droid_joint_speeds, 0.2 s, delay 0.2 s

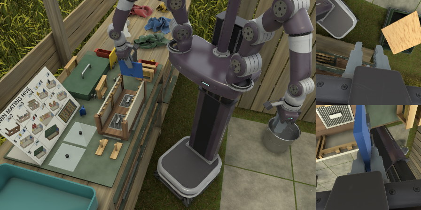R joints 38 16 32 108 -2 41 24, 262 -351 263, -25 17 -95, -85 -50 14, 13. L joints 72 2 18 130 -1 30 58, 138 438 334, -1 1 -100, 78 63 0, 24. Torso joints 935. Base. Camera 969 544 1151, -49 -47 -73, -71 70 3

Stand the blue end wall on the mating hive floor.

[0.01, 0.05, 0.00, -0.05, -0.01, 0.00, -0.01, 1.00, 0.00, 0.00, 0.00, 0.00, 0.00, 0.00, 0.00, 0.74, 0.000, 0.000, 0.000, 0.00]
